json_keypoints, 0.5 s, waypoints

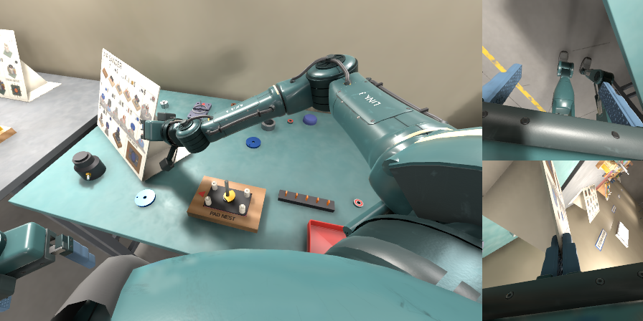R 622 -34 169, 86 40 -31, -20 84 51, 3. L 318 200 154, -1 0 -100, 0 -100 0, 110. Base. Head -30 48. Camera 98 -39 527, 58 -33 -74, -50 -87 0
{"right": {"points": [518.1, -81.7, 206.2, 623.9, -43.7, 162.8, 619.4, -24.6, 174.4]}, "left": {"points": [319.0, 200.2, 273.6, 318.2, 135.5, 153.5, 318.0, 265.5, 153.8]}, "base": [0.0, 0.0, 0.000], "head": [-0.524, 0.838]}

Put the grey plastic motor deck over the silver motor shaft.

{"right": {"points": [519.5, -51.4, 194.3, 626.9, -15.7, 153.1, 623.5, 1.0, 163.5]}, "left": {"points": [318.8, 200.3, 273.6, 318.0, 135.5, 153.5, 317.8, 265.5, 153.7]}}
